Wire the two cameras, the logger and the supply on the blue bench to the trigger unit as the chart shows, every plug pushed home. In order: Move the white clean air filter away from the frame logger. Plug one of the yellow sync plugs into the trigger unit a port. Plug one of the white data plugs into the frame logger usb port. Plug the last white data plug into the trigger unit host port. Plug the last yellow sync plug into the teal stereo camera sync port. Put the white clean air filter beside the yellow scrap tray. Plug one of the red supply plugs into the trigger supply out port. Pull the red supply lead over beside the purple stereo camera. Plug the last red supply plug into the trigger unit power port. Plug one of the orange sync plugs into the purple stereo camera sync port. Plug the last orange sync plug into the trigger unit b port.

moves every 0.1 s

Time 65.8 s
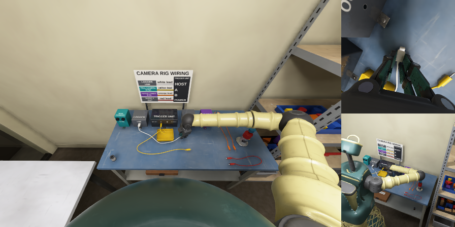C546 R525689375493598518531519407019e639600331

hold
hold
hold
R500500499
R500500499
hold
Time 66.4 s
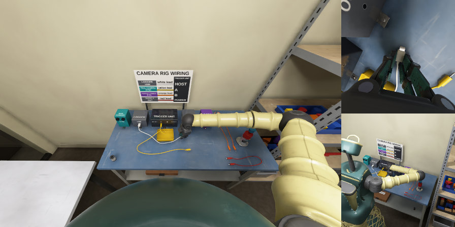C546 R525689375494598518531519407019e640600331

hold
R500499500500500500496
hold
hold
hold
R500500500499500499500
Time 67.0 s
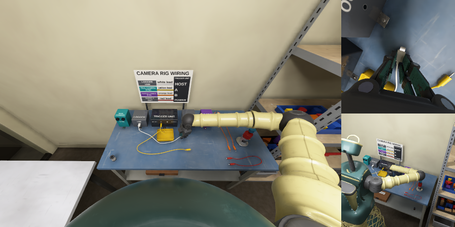C546 R525689375494598518531519407017e640599331

R499502501493500497500e493502506
R498503503487500496500
R498503503487500496500
R499504502491500497500
R499504501496500498500
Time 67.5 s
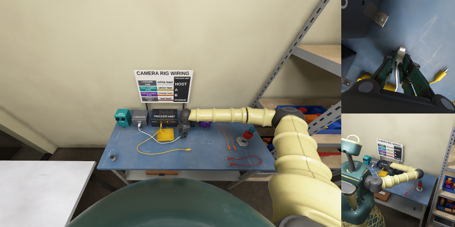C546 R525689376500600500531500405018e634599335

hold
R500503500500500500500
hold
hold
R500502500500500500491
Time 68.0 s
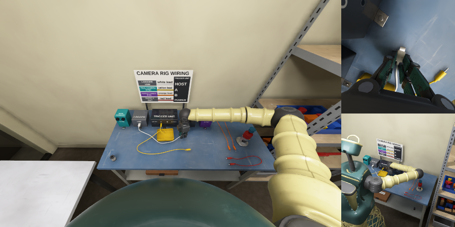C546 R524689376500600500531500405017e633599336

R500502500500500500491
R500502500500500500491
hold
R499496500
R499482499e502492500
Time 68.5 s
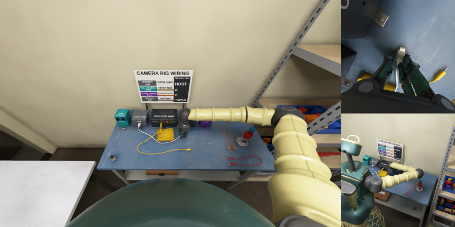C546 R524688376500600500531500405017e633598336

R495466498503497501500e505486499
R487456497510491502500e506481499
R479457495516485502500e503482501
R473467493520481503500
R467478492521478503500
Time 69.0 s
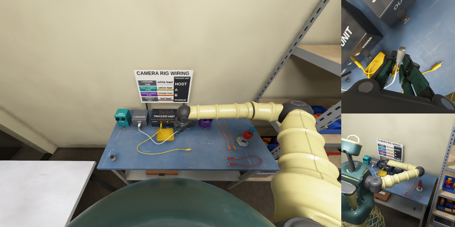C546 R515668373493597525552525419017e635590336

R463486491521477502500
R459492493519476500500e480500514
R453496496514473497500e469500520
R450499501505472493500e458491527
R453503507496474489500e451481530
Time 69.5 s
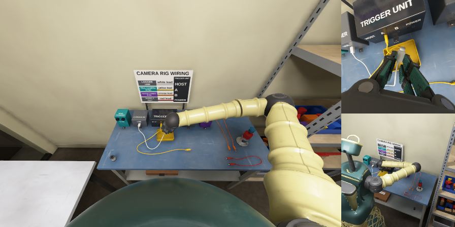C546 R491665372482590539585535460017e621587346

R458506510489476486500e446480529
R463507513485477486500e445483525
R468512516483478486500e446492521
R470519521482479487500e442501519
R475525521484484490500e449510514
